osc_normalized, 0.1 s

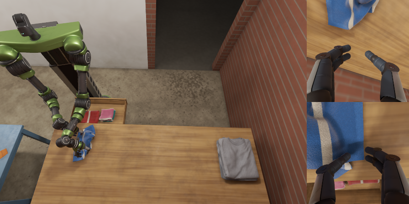R 487 -11 817, 9 -3 -100, -21 -98 1, 34, tips 0 -26 145, 12 25 147, -12 25 147. L 706 78 931, 30 -6 -95, -12 99 -10, 34, tips 0 26 146, 12 -25 146, -12 -25 147. Base. Camera 1040 579 2293, -45 10 -89, 20 98 0

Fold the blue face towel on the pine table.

[0.001, 0.004, -0.012, 0.000, 0.000, 0.000, 0.46, 0.000, 0.000, 0.000, 0.000, 0.000, 0.000, 0.000, 0.000, 0.000, 0.000, 0.000, 0.000, 0.000, 0.000, 0.000, 0.46, 0.000, 0.000, 0.000, 0.000, 0.000, 0.000, 0.000, 0.000, 0.000, 0.000, 0.000, 0.000]
